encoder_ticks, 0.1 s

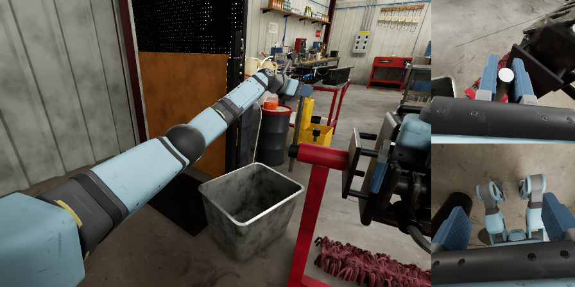R joints 105 18 -84 98 -74 98 -97, 511 -3 1033, 0 0 -100, 0 -100 0, 94. L joints 84 20 -38 31 93 -49 -49, 965 321 1070, 76 -59 -26, -61 -79 0, 18. Torso joints 118. Camera 138 59 1222, 70 58 -41, 64 -77 0
3247,2247,1093,3165,1208,3166,940,94,3000,2273,1616,2406,3102,1487,1489,18,118

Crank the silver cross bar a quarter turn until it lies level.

3247,2247,1093,3165,1209,3166,941,94,2995,2278,1619,2418,3103,1489,1487,0,118
